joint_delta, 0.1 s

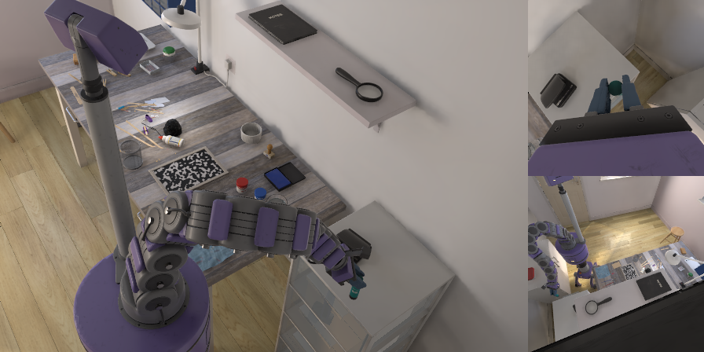R joints -11 11 24 32 38 -14 117, 603 5 317, 62 -11 -77, -17 -99 1, 24. Torso joints 219. Base. Camera 124 -674 1538, 17 66 -73, 98 -18 6

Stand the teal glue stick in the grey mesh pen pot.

R504500501500496501500476 B457486500
